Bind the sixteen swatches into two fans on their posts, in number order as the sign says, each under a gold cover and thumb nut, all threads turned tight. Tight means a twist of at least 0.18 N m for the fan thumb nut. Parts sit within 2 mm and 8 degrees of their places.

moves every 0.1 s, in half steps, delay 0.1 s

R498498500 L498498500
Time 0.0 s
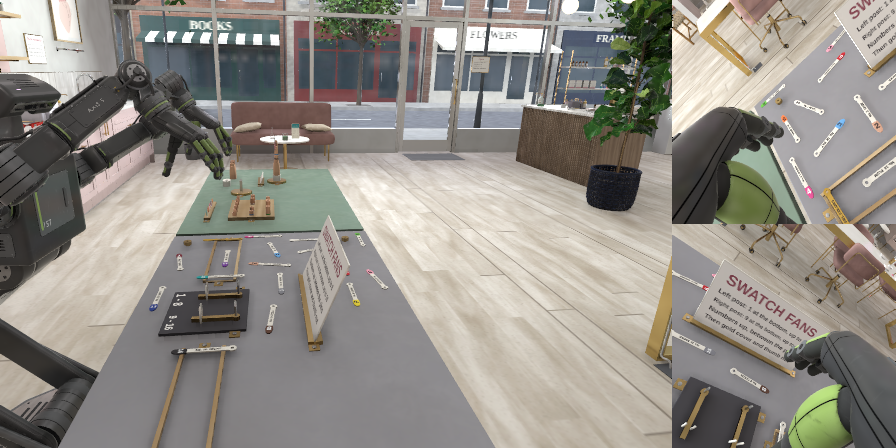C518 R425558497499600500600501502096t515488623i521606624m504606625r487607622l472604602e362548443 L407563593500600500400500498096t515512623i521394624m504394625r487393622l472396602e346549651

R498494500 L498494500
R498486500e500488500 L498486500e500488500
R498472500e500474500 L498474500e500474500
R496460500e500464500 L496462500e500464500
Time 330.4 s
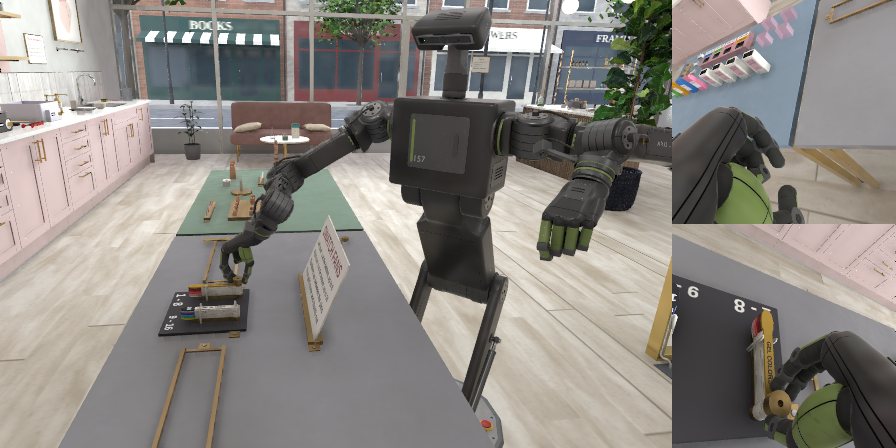C518 R445627508500600500405500533021t514529624i524565625m506564625r490542556l478542551e468578576 L597576425500600499574500568008t517470607i518436608m507457574r490460566l478461560e684537474

Rt501494500i500506500m500506500r500499502l500499502
Ri500504500r500499504l501498503
Rr501497505l501498505
Rt500499500r500499506l500499503
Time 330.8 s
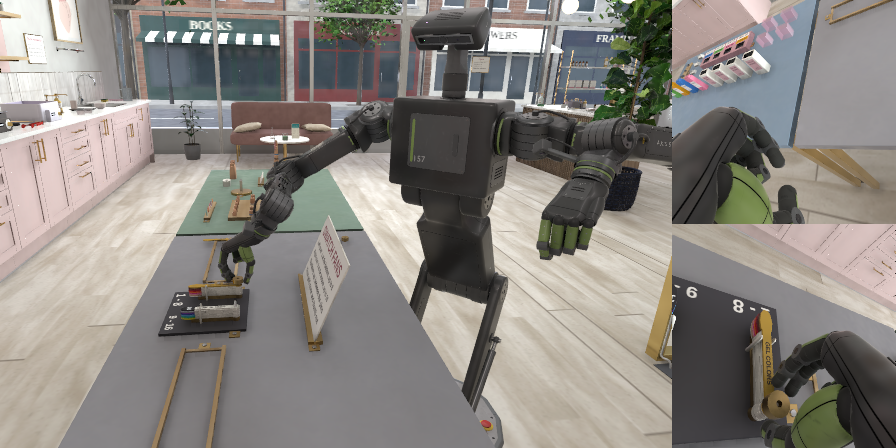C518 R445627508500600500405500532031t515523624i524570625m506570625r490541560l479540554e468578576 L597576425500600499574501568008t517470607i518436608m507457574r490460566l478461560e684537474

R500498502500472500500l500500502
R500496502500426500500r500501503l500500502e476472565
R500496504500396500500r500500502
R500496506500386500500r500500502l501500502
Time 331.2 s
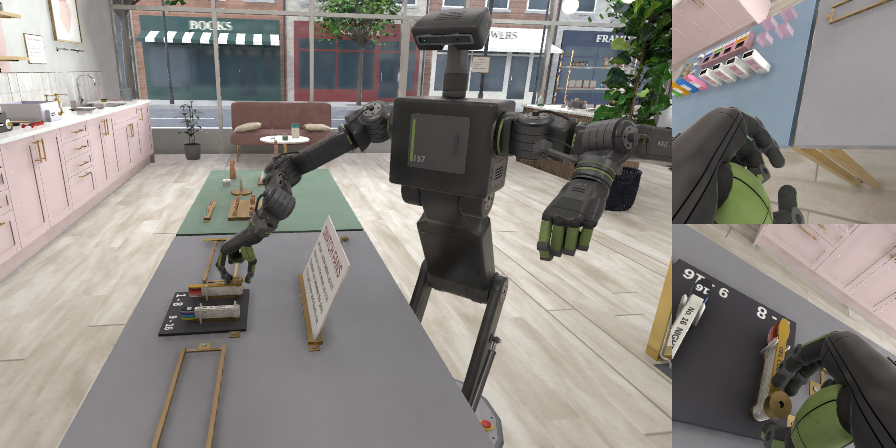C518 R445626508500600501401500488032t515523624i524570625m506570625r490540565l478539557e464573587 L597576425500600499574501568008t517470607i518436608m507457574r490460566l478461560e684536474

R500498504500386500500
R500498502498386500500l501500502e485446576
R502498502498396498500l500500501
R500496502498414498500e489456528
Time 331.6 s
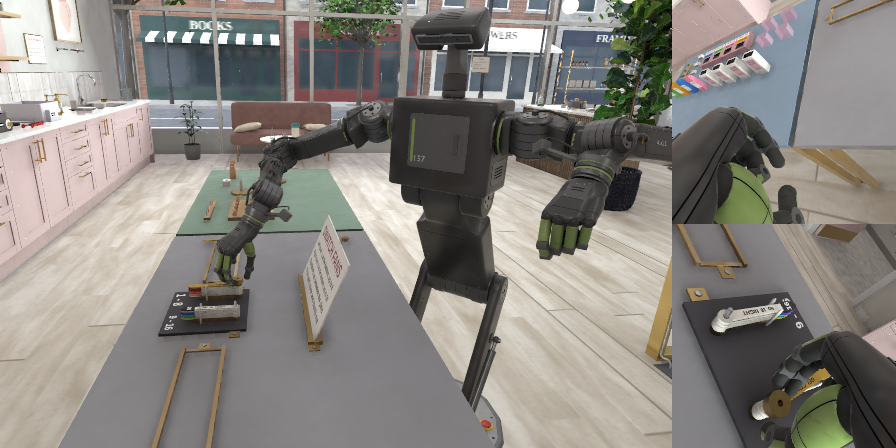C518 R445627508500600501440501420032t515523624i524570625m506570625r490540566l479539559e460563602 L597576425500600499574501568008t517470607i518436608m507457574r490460566l478461560e684536474

R498496502498424500500
R498496502498430500500
R498498502500432500500
R498498502500434500500
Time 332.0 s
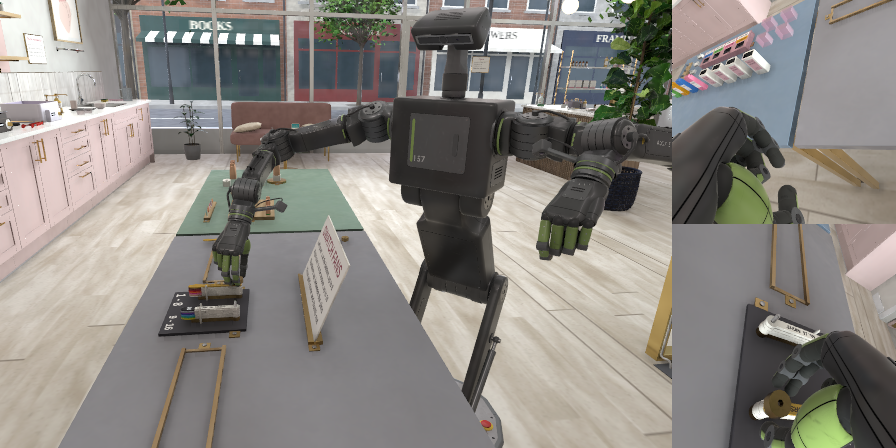C518 R445627508500600501489501401032t515523624i524570625m506570625r490540566l478539559e459558603 L597576425500600499574500568008t517470607i518436608m507457574r490460566l478461560e684537474

R500498500500432500500
R502498500500426500500
R502498500498420500500
R502498502498410500500t500505500i500496500m500496500
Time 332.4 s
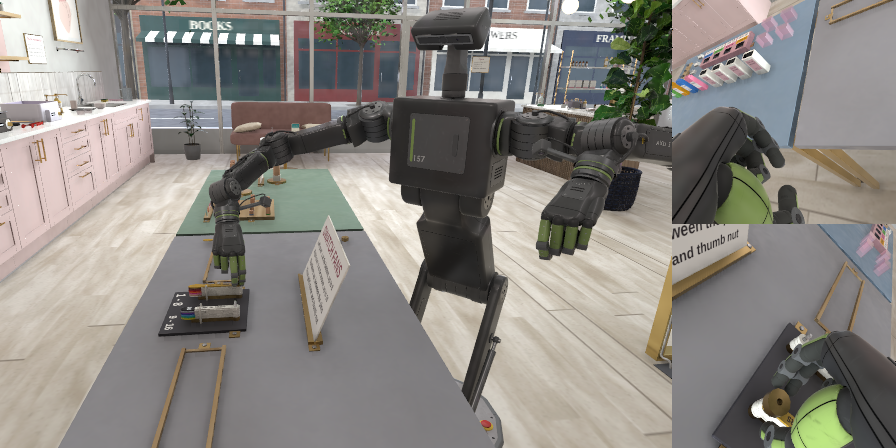C518 R444627508500600501542501409032t515523624i524570625m506570625r490540566l478539559e459561595 L597576425500600499574500568008t517470607i518436608m507457574r490460566l478461560e684537474

R502500502500400500500
R504500500500406500500t500504500i500496500
R502500500500446500500t500504500i500496500m500501500
Rt500504500i500496500
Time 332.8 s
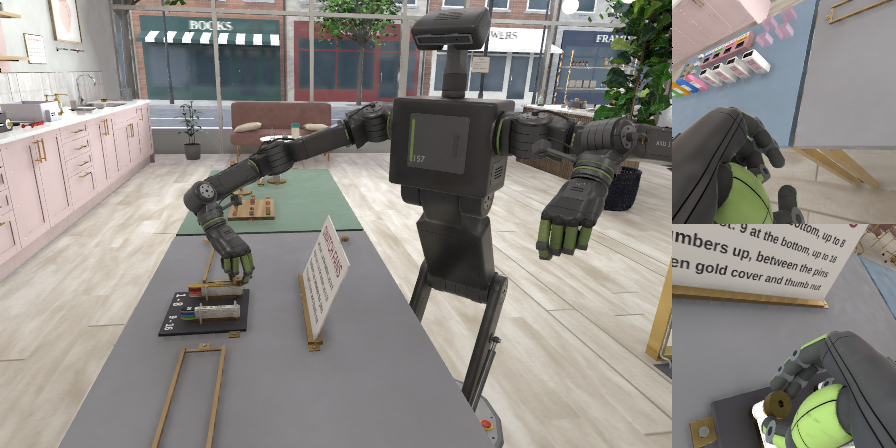C518 R445627508500600500585500448023t515527624i524565625m506566625r490540566l478539559e460564578 L597576425500600499574500568008t517470607i518436608m507457574r490460566l478461560e684537474

Rt500502499i500501500m500499500
Rt501514496i499494498m500492498r500500498l500500499
Rt503528489i498487495m500486495r500500497l501500497
Rt505537482i497481493m499483492r500500497
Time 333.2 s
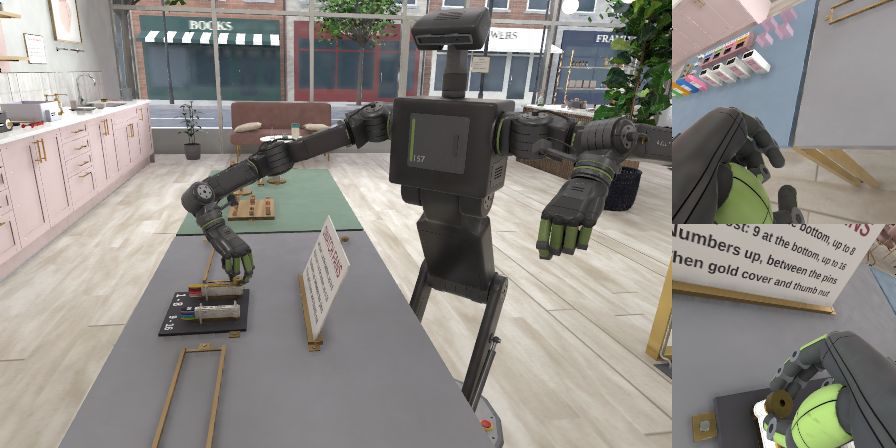C518 R444627508500600500586500449017t516531624i523563625m506564624r490540564l479539558e461564578 L597576425500600499574501568008t517470607i518436608m507457574r490460566l478461560e684537474

R502498500500518500500t504536482m499483492r500500497l501501497
R502498500500560500500t504538480i497479492m499481491r500500497
R500498500500592500500t504537481i498480492m500482492r500500497l500500498
R500498500498596502500t503534483i498481493m500484493r500500497l500500498
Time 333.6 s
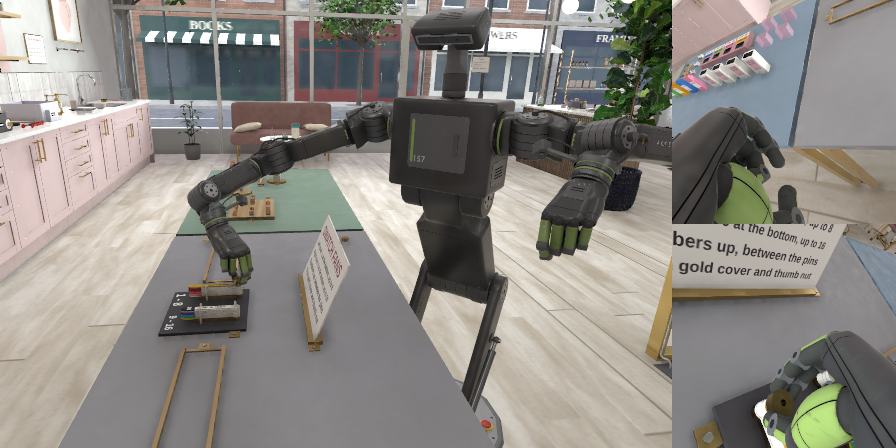C518 R445627508500600501560501420015t516533623i523563625m505563624r490540561l479540555e460564590 L597576425500600499574501568008t517470607i518436608m507457574r490460566l478461560e684537474

R500498500498590502500t502531486i498483494m500485494l500500498e495476570
R500498500498582500500t501527488i497486495m500487494r500501497l500501498
R498498500498572500500t501525490i498488496m501488495l500501498
R498498500498568500500t501522492i498489497m500489496
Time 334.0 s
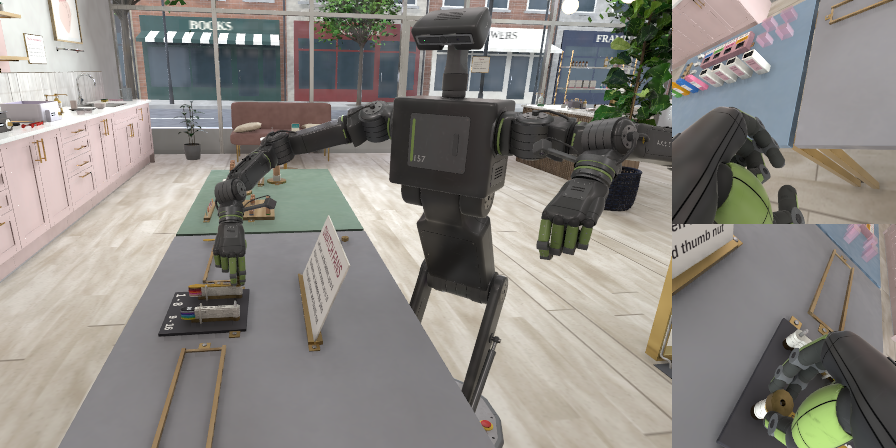C518 R445627508500600501505501400016t516532623i524562625m506564624r490541557l478541552e459559602 L597576425500600499574500568008t517470607i518436608m507457574r490460566l478461560e684537474

R498498500498566500500t501521493i498490497m500490497r500501499l500501499
R500498502500568500500t501520493i498491497m499491497
R498498502500570500500t501519494i498493498m500492497r499501499
R498498502500572500500t502518494r499501499
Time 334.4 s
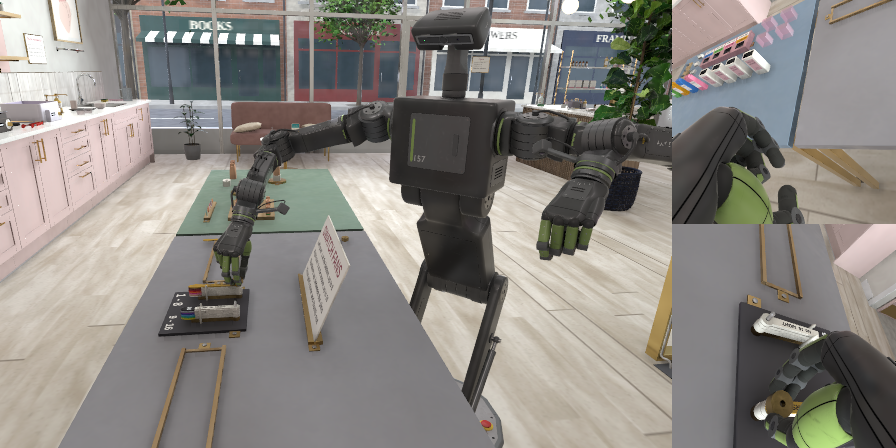C518 R445627508500600501457501410017t514531624i524562625m506564625r490542556l478542551e460560604 L597576425500600499574500568008t517470607i518436608m507457574r490460566l478461560e684537474

R498498502500586500500
R496498502500600500500i499492497
R496498502498608500500
R498498504500612500500t503520493i499491497m499490496
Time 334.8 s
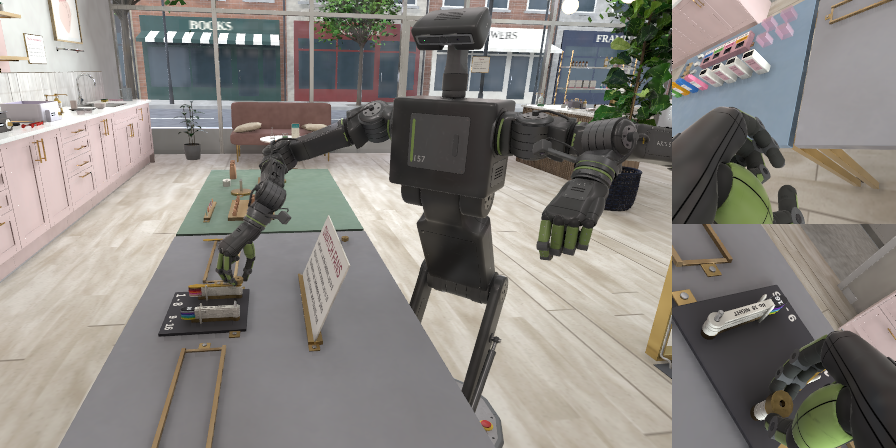C518 R445627508501600500409501458017t514531624i524562625m507564625r490542556l478542551e462569595 L597576425500600499574500568008t517470607i518436608m507457574r490460566l478461560e684537474

R498498504500614500500t503522492
R498498504502608500500t502519494
R500498506502570500500t501507498i499497499m500496499
Rt500499500i500501500m501501500
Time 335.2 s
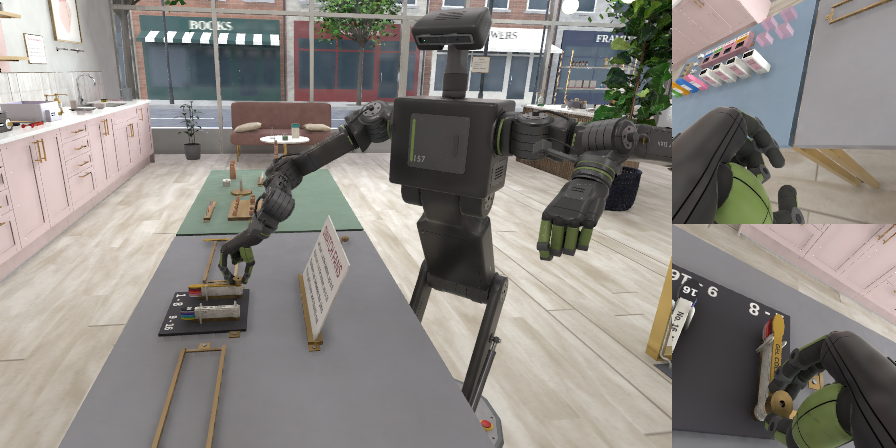C518 R445627507500600500404500528017t515531624i524562625m506564625r490542556l478542551e467577578 L597576425500600500574500568008t517470607i518436608m507457574r490460566l478461560e684537474

Rt500497500i500503500m500503500
R500498506500500500500t499496500i500505500m500505500
R500498504t499495500i500507500m500505500r500498503l500500502
Rt500495500r500498506l501498505
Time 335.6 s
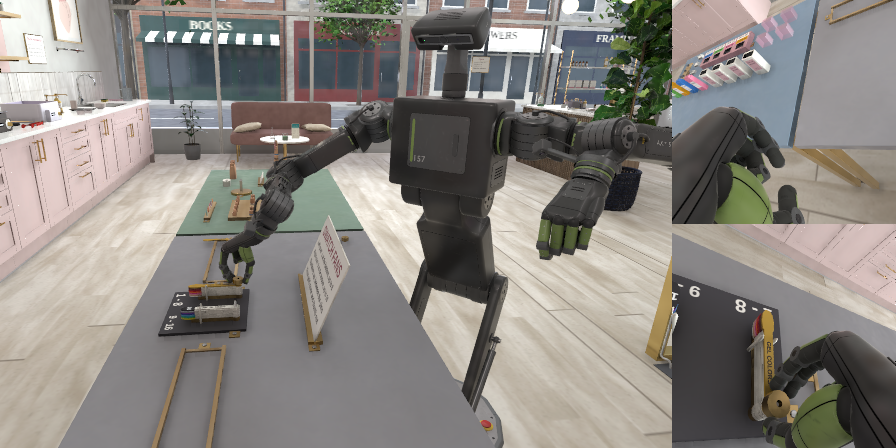C518 R445627508500600500405500530028t515525624i524567625m507569625r490542557l478542552e467577577 L597576425500600499574501568008t517470607i518436608m507457574r490460566l478461560e684537474

Rt500497500r500498506l500499503
R500498500500494500500t500499500i499501500r500500502l501498504
R500496502500458500500r500500502l501499504e485482533
R500494502500416500500r500500502l501499503
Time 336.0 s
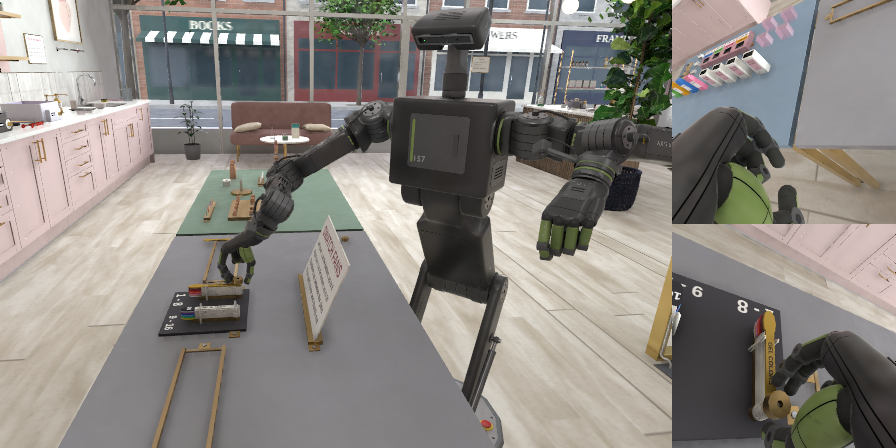C518 R445627507500600500402500518033t515523624i524570625m507570625r490540562l479539557e466576580 L597576425500600500574500568008t517470607i518436608m507457574r490460566l478461560e684537474

R500496506500392500500l500500502
R502498506500386500500r500500502e477450593
R502498504500388500500r500500502
R502498502500392500500
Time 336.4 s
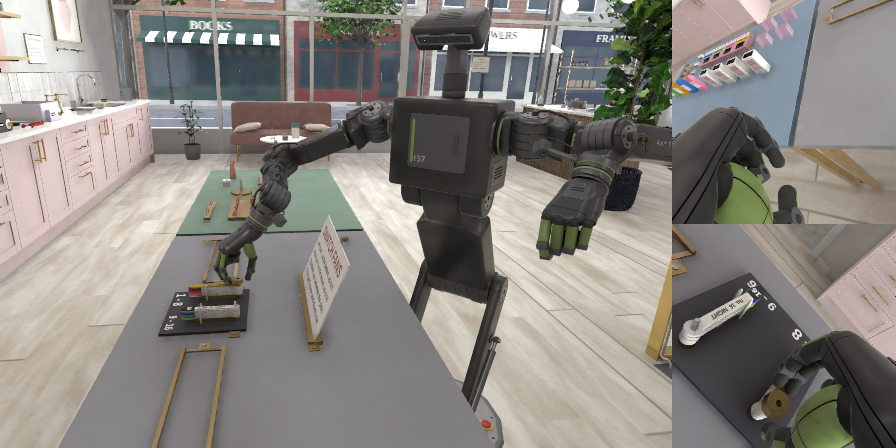C518 R445627508500600501419501442033t515523624i523571625m507570625r490540565l478539559e461566598 L597576425500600499574501568008t517470607i518436608m507457574r490460566l478461560e684537474

R500498500498406500500e490456542
R498496500498420500500
R500496502498430498500
R500498502498432498500
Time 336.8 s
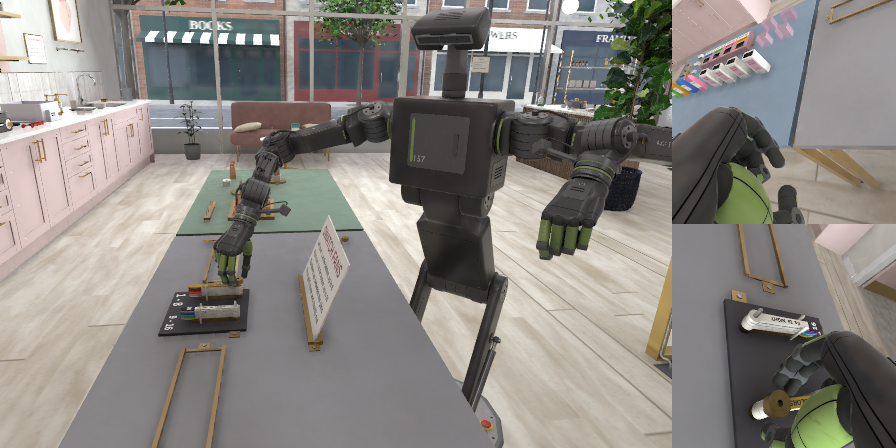C518 R445627508500600501468501405032t515523624i523571625m507570625r490540566l478539559e459559604 L597576425500600499574500568008t517470607i518436608m507457574r490460566l478461560e684537474

R498498502500434500500
R500498502500434502500
R500498502500432500500
R502498502500424500500
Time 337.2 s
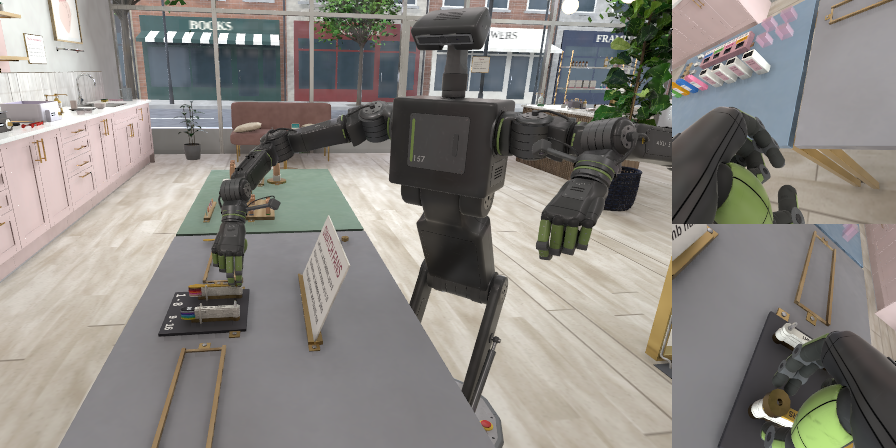C518 R444627508500600501516501401032t515523624i523570625m507570625r490540566l478539559e459559600 L597576425500600499574500568008t517470607i518436608m507457574r490460566l478461560e684537474

R502498500498416500500
R502498500498406500500t500505500i500491500m500496500
R502500500500396500500
R502500500500414500500i500496500m500496500
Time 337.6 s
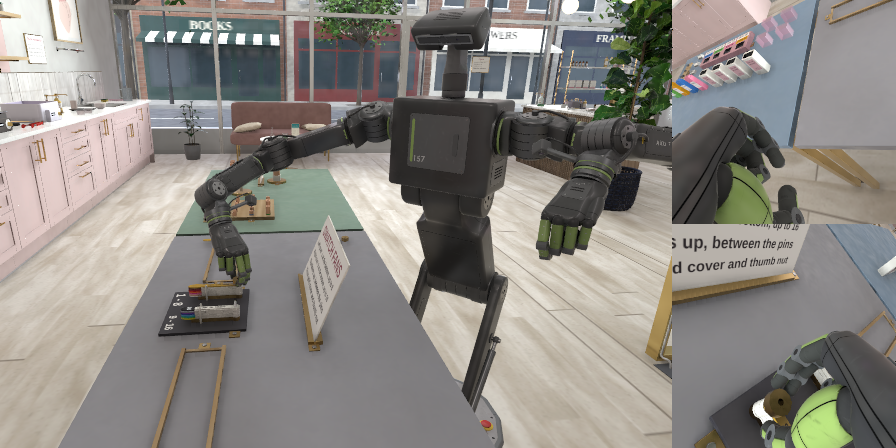C518 R444627508500600500574500433025t515526624i524565626m507567625r490540566l478539559e460564584 L597576425500600499574500568008t517470607i518436608m507457574r490460566l478461560e684537474

R502500502502456500500t500504500i500501500m500496500
Rm500496500
Rt501506499i500496499m499498499
Rt502519494i499488497m499492496r500501498l501500498
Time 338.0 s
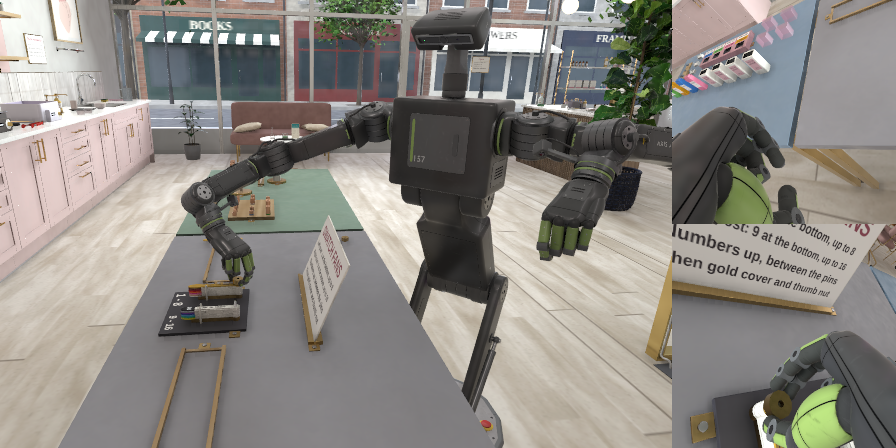C518 R445627508500600500586500449021t515529624i524565625m506565625r490540566l478539559e461564578 L597576425500600499574500568008t517470607i518436608m507457574r490460566l478461560e684537474

Rt504529488i498484494m499486493r500500497
Rt504525490i498487496r500500497l501500497
R502498502500526500500t503524491m500487495r500500497
R500498502498570500500t503523491r500500497l501500498
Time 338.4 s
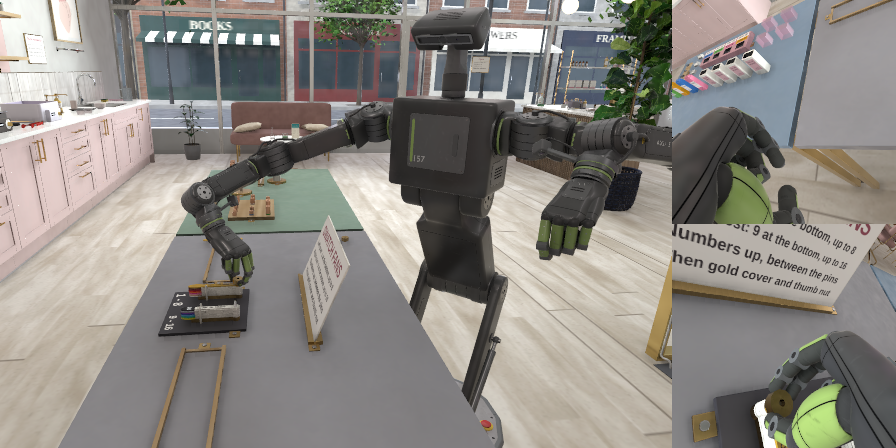C518 R445627508500600501582501443016t515531624i524562625m506563624r490540562l479539556e460564580 L597576425500600499574500568008t517470607i518436608m507457574r490460566l478461560e684537474

R500498502498594502500t503524491r500500497l500500498
R500498504498594500500t503525490i497487495l500500498e495482586
R500498502498588500500m499487494r500501497l500500498
R500498502498578500500t504523491i497487496m499487495l500501498
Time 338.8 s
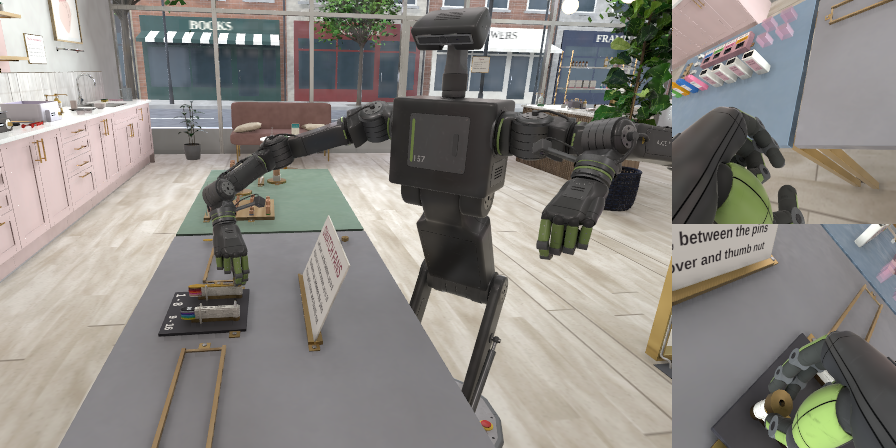C518 R445627508500600501529501404016t514532624i524562625m506563625r490540559l479539554e459561598 L597576425500600499574501568008t517470607i518436608m507457574r490460566l478461560e684537474

R500498502500570500500t503521492i498489496m500489495r500501498l500501498
R500498502500566500500t503518494i498490497m500491496r500501498
R500498502500566500500t502513496i499492497m500493497l500501499
R500498502500568500500r500501499
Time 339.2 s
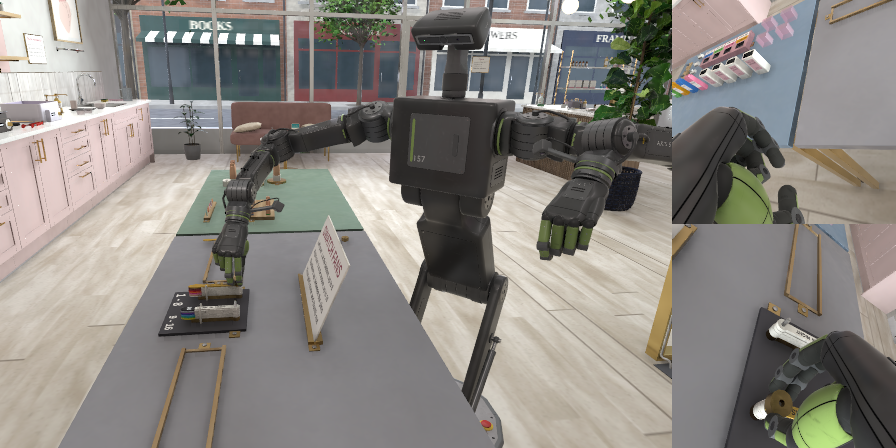C518 R445627508500600501479501402016t515531624i524562625m505563625r490541556l478541552e459559604 L597576425500600499574500568008t517470607i518436608m507457574r490460566l478461560e684537474

R500498502500570500500i498492498r500502499l500501499
R500498502498574500500t502516495i498491498m500491497
R500498502498586500500t502518494i498490497m500490496
R498498502500602500500t502516495m500491497
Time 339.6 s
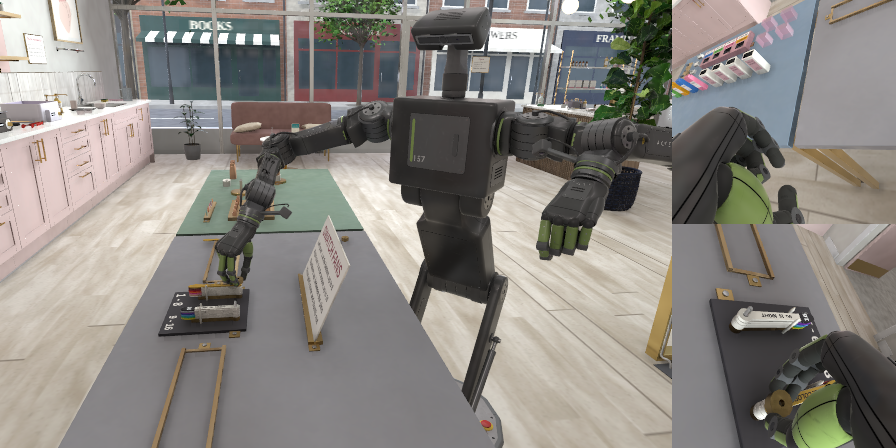C518 R445627508500600500431501428016t515532624i524563625m505563625r490543556l478542551e460564601 L597576425500600499574500568008t517470607i518436608m507457574r490460566l478461560e684537474

R498498502500610500500t502517494
R498498502500614500500t502519493i498489496m500490496
R498498504500616500500t502517495i498491497m500492497
R500498504502610500500t501512496i498494498m500494497e528534403
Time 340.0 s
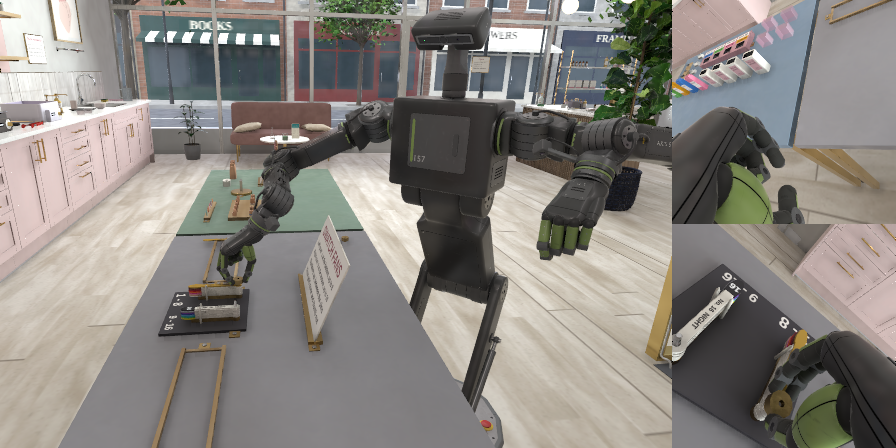C518 R445627508501600499400501502016t515531624i524562625m505563625r490543556l478542551e465575584 L597576425500600499574500568008t517470607i518436608m507457574r490460566l478461560e684537474

R500498504502572500500t501505499i499498499m500498499
R500498504502528500500t500499500i500501500m500501500
Rt500497500i500503500m500503500
Rt500496500i500505500m500505500
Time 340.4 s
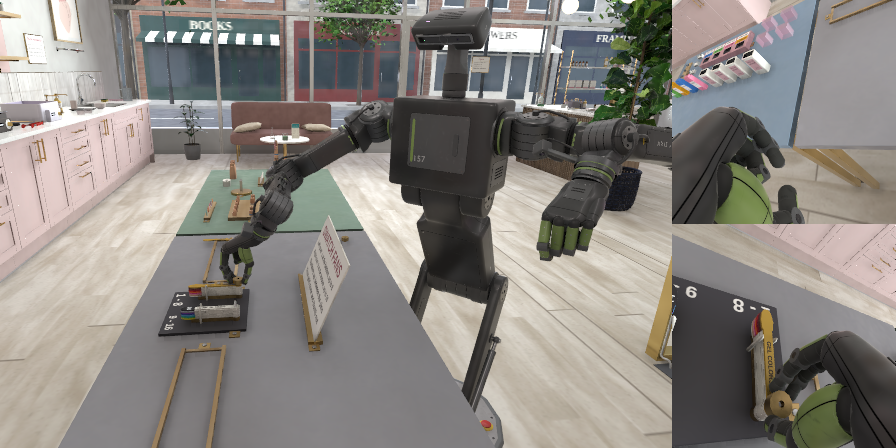C518 R445627508500600500406500534021t514528624i524564625m505565625r490543556l478542551e467577576 L597576425500600499574500568008t517470607i518436608m507457574r490460566l478461560e684536474

R500498504t501494500i500507500m500506500r500499502l500499501
Rt501496500r500498506l501498505
Rm501502500r500498504l500499504
R500498502500494500500r500497504l501499506
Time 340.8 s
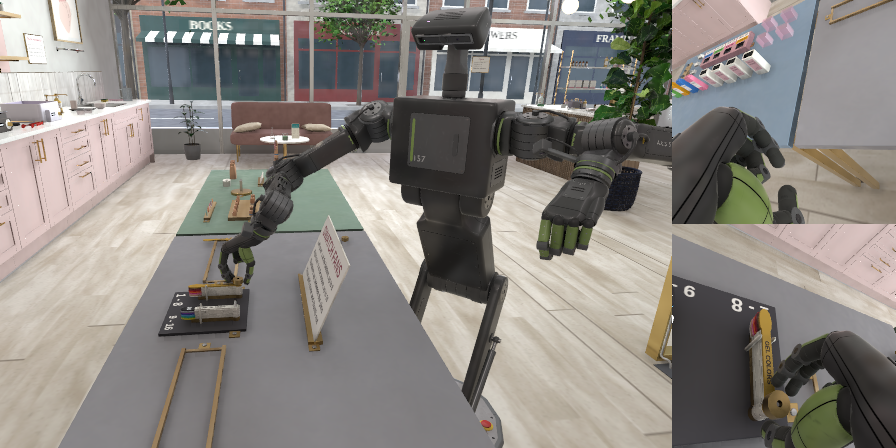C518 R445627508500600501406500534032t515523624i524571625m506570625r490541560l478540554e467577576 L597576425500600499574501568008t517470607i518436608m507457574r490460566l478461560e684536474

R500496502500458500500r500498504
R500494504500414500500l501499504
R500496504498390500500
R502498504498384500500r500500502l500500501e476452595
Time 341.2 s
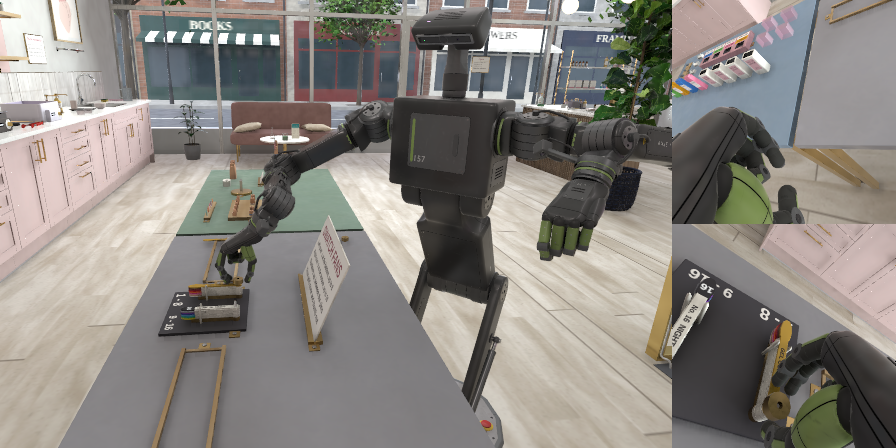C518 R445627508500600501402500482032t515523624i524571625m506571625r490539564l479539559e463572589 L597576425500600499574500568008t517470607i518436608m507457574r490460566l478461560e684536474

R502498504500388500500r500501501
R500498502500390500500r500501501
R500496500498404500500e488452544
R500496500498420500500
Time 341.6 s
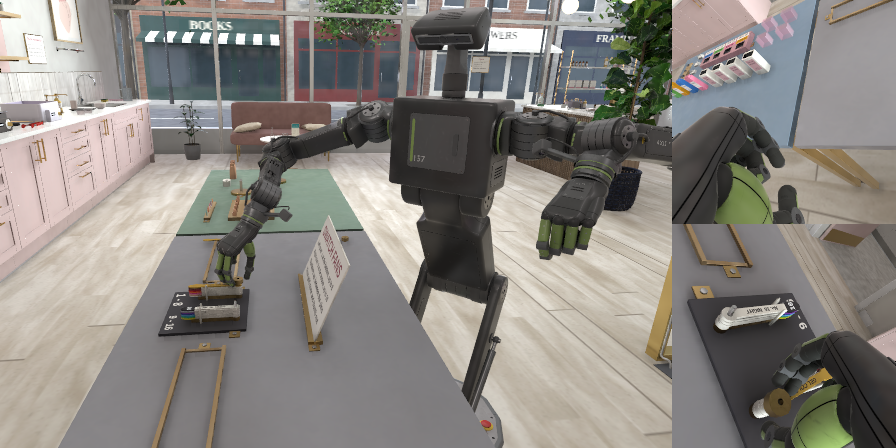C518 R445627508500600501442501418032t515523624i524571625m506571625r491540565l479539560e460562603 L597576425500600499574500568008t517470607i518436608m507457574r490460566l478461560e684537474

R500496502498428500500
R500498502498432500500
R498498502500434500500
R498498502500436500500
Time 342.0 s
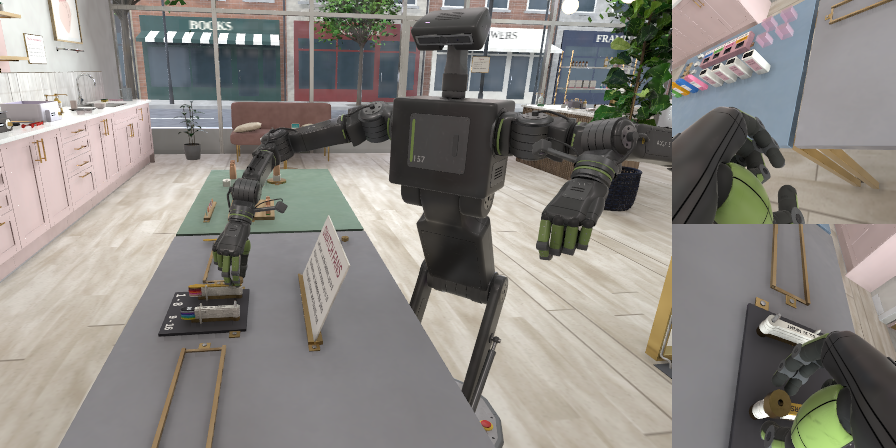C518 R445627508500600501490501401032t515523624i524571625m506571625r491540566l479539560e459558603 L597576425500600499574500568008t517470607i518436608m507457574r490460566l478461560e684537474

R500496502500434500500
R502498500500428500500
R502498500500422498500
R502498500500414498500
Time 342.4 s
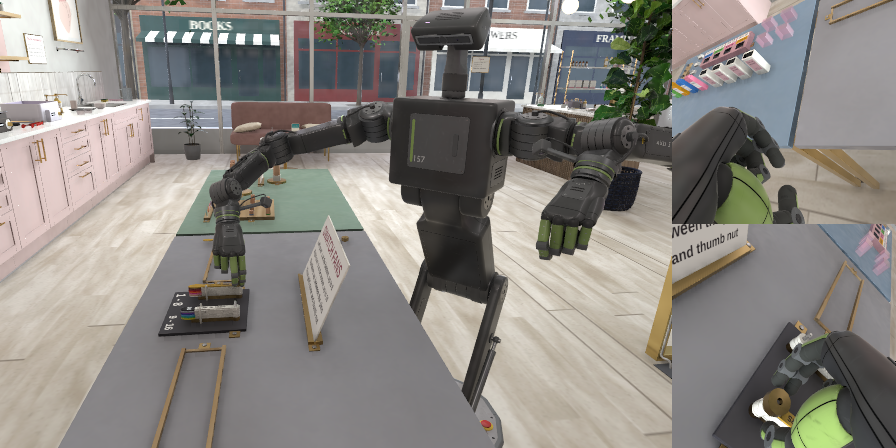C518 R444627508500600501540501409032t515523624i524571625m506571625r491540566l479539560e459561596 L597576425500600499574501568008t517470607i518436608m507457574r490460566l478461560e684537474

R502500500498400500500
R502502500498404500500
R502500502500444500500
R502498504502480502500
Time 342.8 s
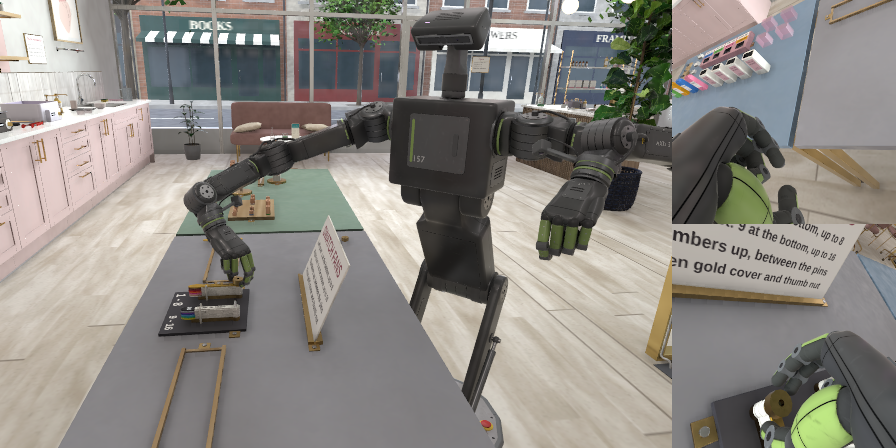C518 R445627507501600500585499447032t515523624i524571625m506571625r491540566l479539560e460564578 L597576425500600499574500568008t517470607i518436608m507457574r490460566l478461560e684537474

hold
R500498504500500500500
hold
hold
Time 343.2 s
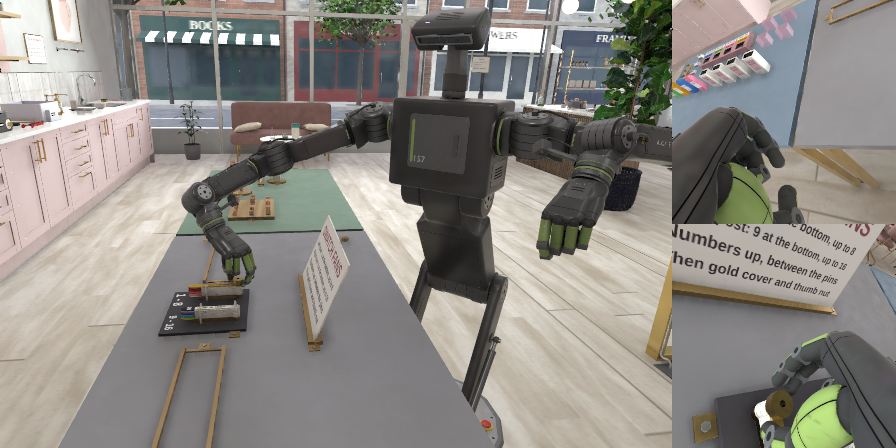C518 R445627508501600500586500449032t515523624i524571625m506571625r491540566l479539560e460564578 L597576425500600499574501568008t517470607i518436608m507457574r490460566l478461560e684537474

hold
hold
R502500504
hold
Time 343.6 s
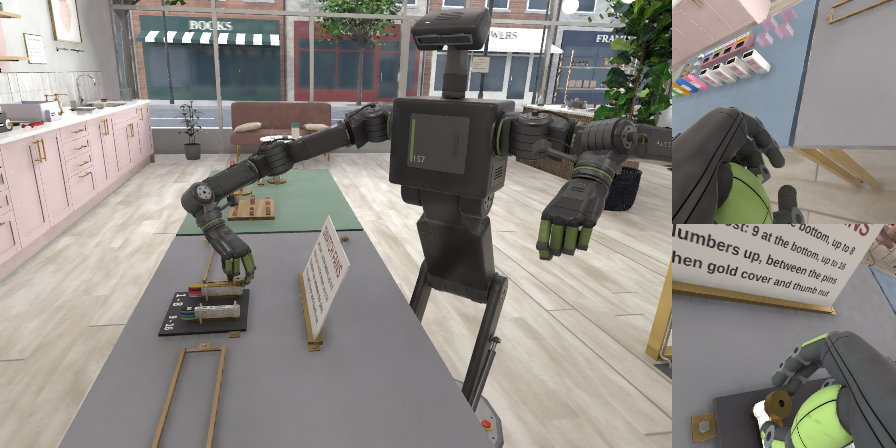C518 R445627508500600500586500448032t515523624i524571625m506571625r491540566l479539560e460564578 L597576425500600499574500568008t517470607i518436608m507457574r490460566l478461560e684537474

hold
hold
R500498500t500507500i500492500m500492500
R500496498t500511500i500489500m500489500
R500496498t500510500i500490500m500490500
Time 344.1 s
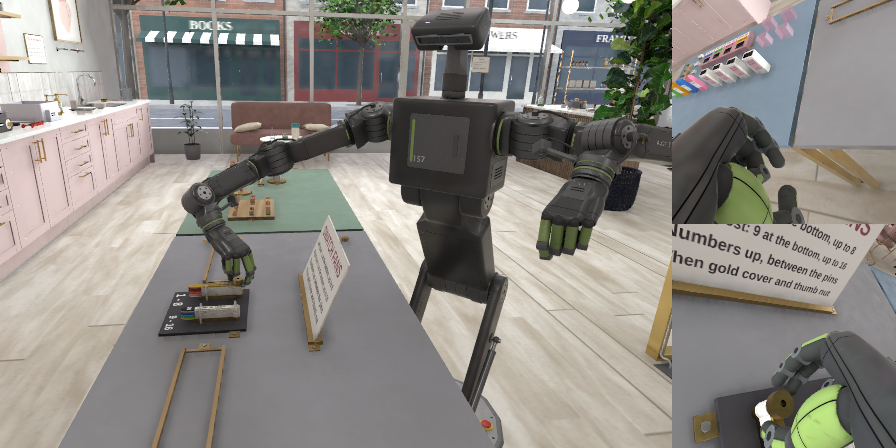C518 R445627508500600500586500448024t515527624i524566625m506566625r491540566l479539560e461564578 L597576425500600499574500568008t517470607i518436608m507457574r490460566l478461560e684537474

R500498500500504502500t501508498i499497499m500497498l500500499
R500498502500522502500t502524490i497490495m499491494r499500498l500500498
R500498502500542500500t505538481i496482492m499484491r500500497l501500497
R500496502498552498500t505539480i497480492m499482491r500500497
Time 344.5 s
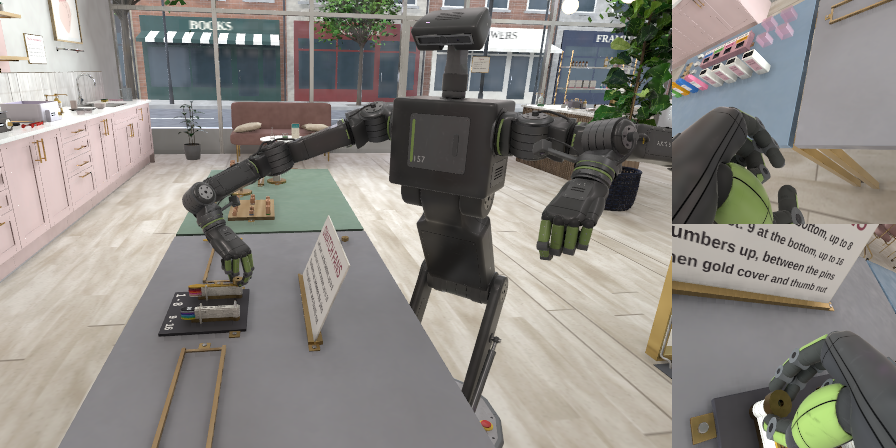C518 R444627508499600501580501440017t515531624i523564625m506563624r490540564l479539558e460564583 L597576425500600499574500568008t517470607i518436608m507457574r490460566l478461560e684537474

R502494500498550500500t506539479i497477491m499480491r500500497l501501497
R502494500498532500500r500500497
Rt506539479r500500497l500500498
Ri497478491m497480490r500500497l500500498
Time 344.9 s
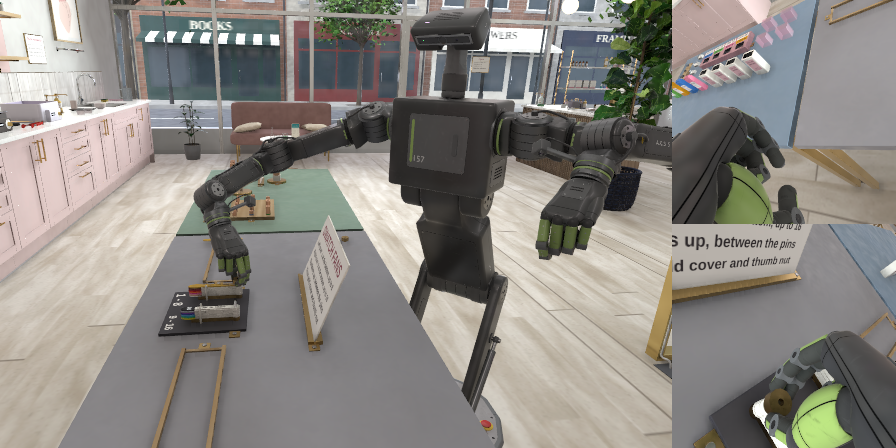C518 R444627508500600500559500419016t514532624i523563625m508562625r490540561l479540555e460564590 L597576425500600499574500568008t517470607i518436608m507457574r490460566l478461560e684537474

Rt506538480i497479491m497481490l500500498
Rt506537481i497480492m497482491r500501498l500501498
Rt506536482i497481492
R502496502500504500500t506534483i497482493m497483492l500501499
R502496502500522500500t505534484r499501499l500501499
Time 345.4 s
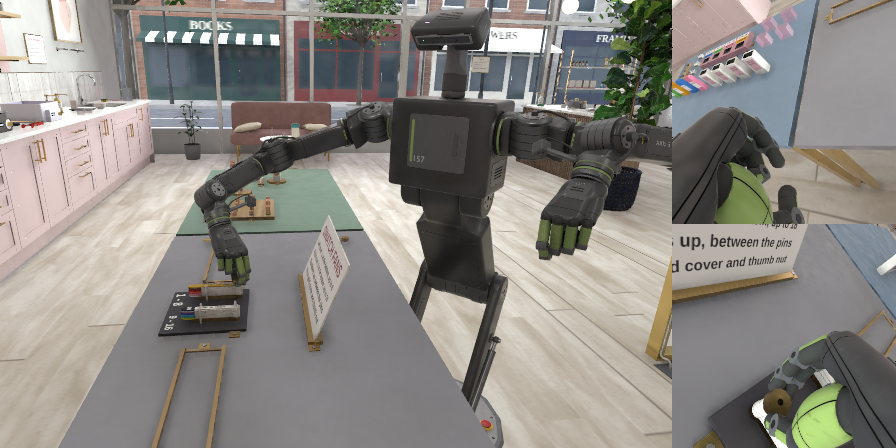C518 R444627508500600500559500419016t515532624i525563625m508562625r491541557l479541552e460564591 L597576425500600499574500568008t517470607i518436608m507457574r490460566l478461560e684537474

R502496502500540500500t505533484m497484492e497486532
R502496502500548500500r500501499
R502496500500546500500
R502496498498530500500
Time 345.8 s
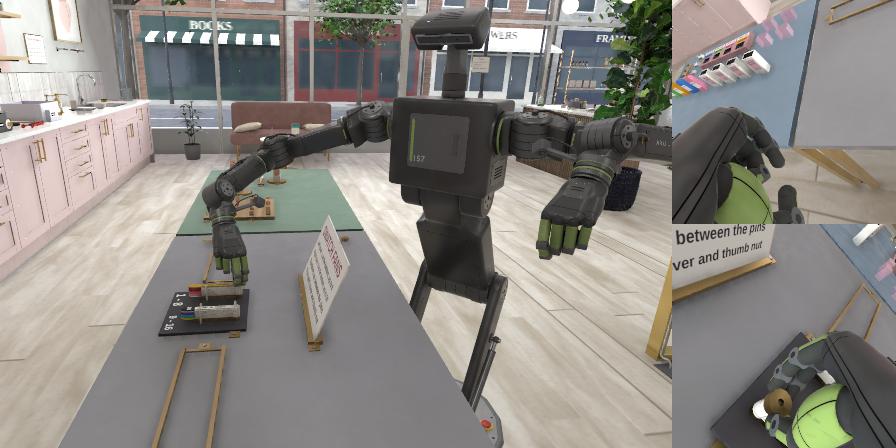C518 R445627508500600501534500406015t512532623i525562625m506562625r490542556l478542551e459561598 L597576425500600499574501568008t517470607i518436608m507457574r490460566l478461560e684536474

Rt510533485i496484494r499502499
hold
hold
R498496500502516502500t512533485
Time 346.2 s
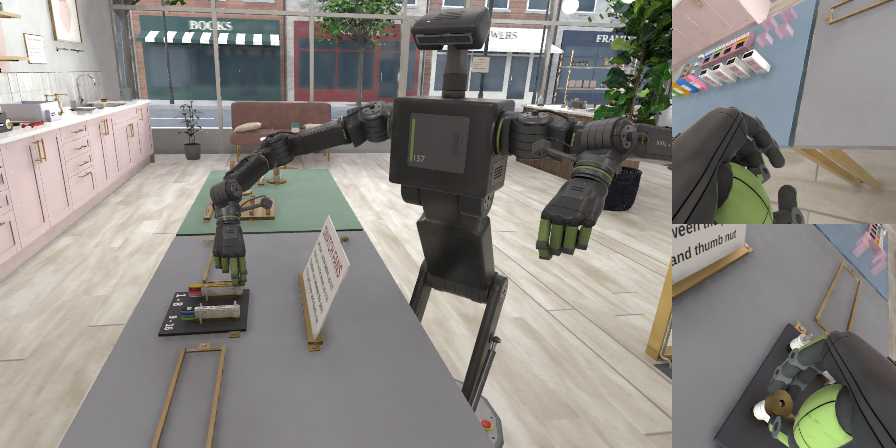C518 R445628508501600500526500403015t511532623i525561625m506562625r490543556l478542551e459561599 L597576425500600499574500568008t517470607i518436608m507457574r490460566l478461560e684536474

R498496500502532502500
R498496500500538500500
R498496500498536500500
R498496500498522500500t513534485
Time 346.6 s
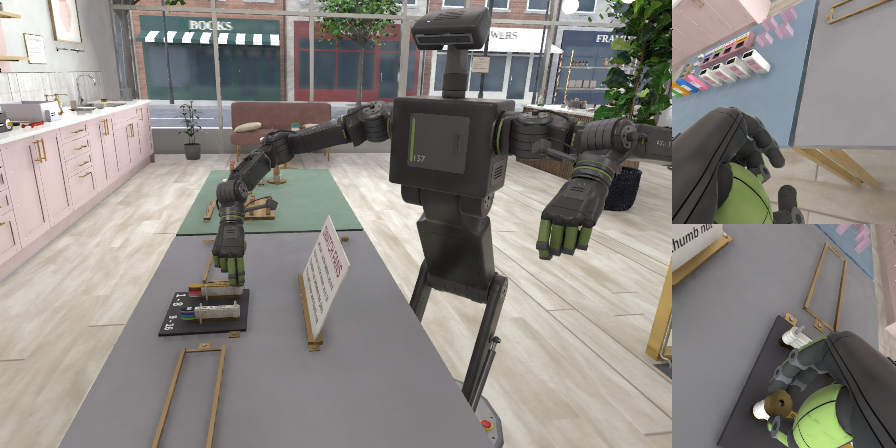C518 R445628508500600501505501400015t511531623i525561625m506562625r490543556l478542551e459559602 L597576425500600499574500568008t517470607i518436608m507457574r490460566l478461560e684536474

hold
R498494500500504502500
hold
Rt514534484m500484493
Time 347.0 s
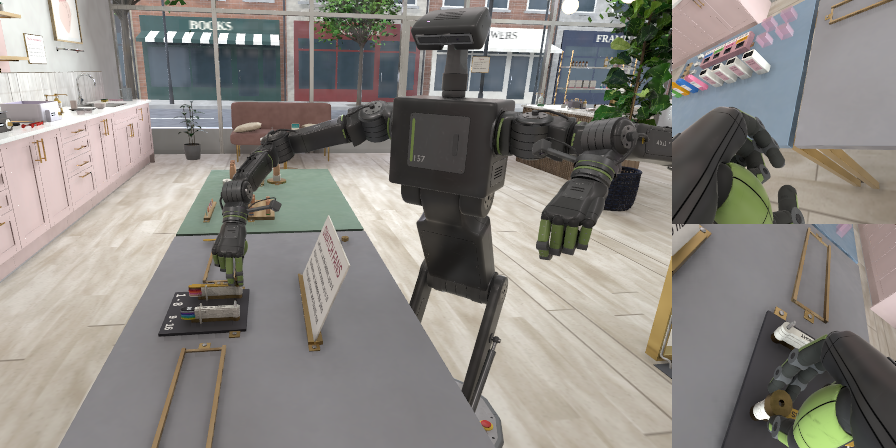C518 R445628508500600500498500400015t511531623i525561625m506562625r490543556l478542551e459559603 L597576425500600499574500568008t517470607i518436608m507457574r490460566l478461560e684536474

Rt514534484
R498496500500504500500
R500496500500516500500t514533485
R500496500500528500500
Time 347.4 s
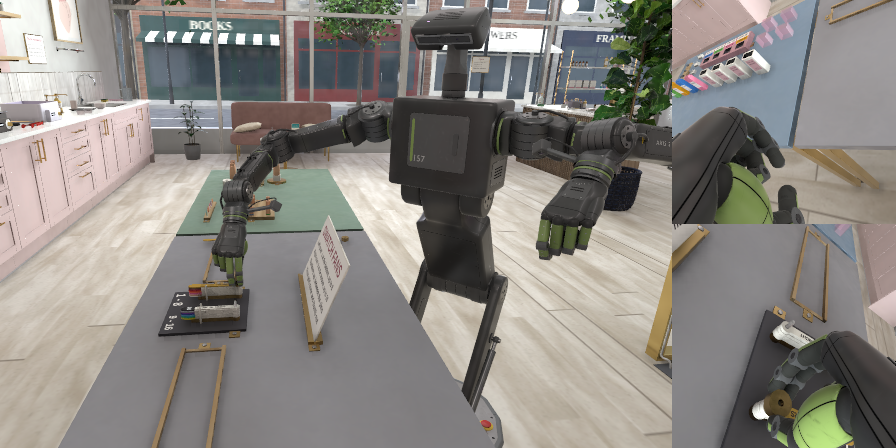C518 R444628508500600500496500400016t512531624i525561625m508562625r490543556l478542551e459559603 L597576425500600499574500568008t517470607i518436608m507457574r490460566l478461560e684536474

R500496500500536500500
R500496500500536500500t515533485m498485493
R500496500500524500500
hold
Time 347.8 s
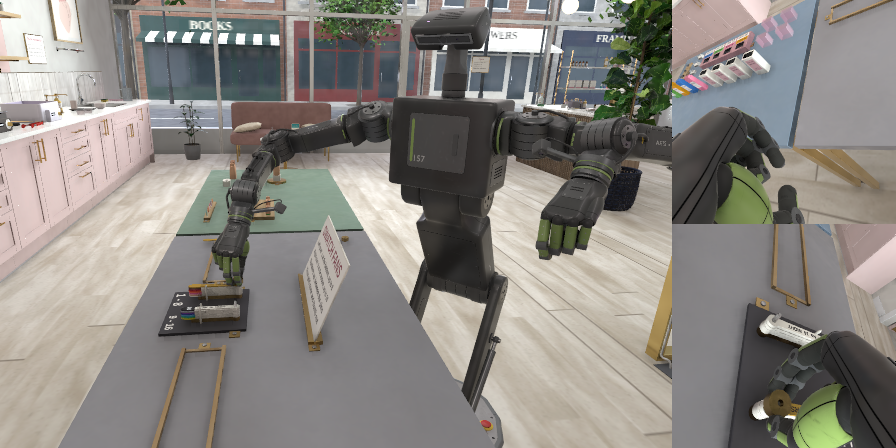C518 R444628508500600500474500403016t513531624i525561625m507562625r490543556l478542551e459559604 L597576425500600499574500568008t517470607i518436608m507457574r490460566l478461560e684536474

hold
hold
R500496500500516500500
R500496500500530500500t516532485m498485493e498498496
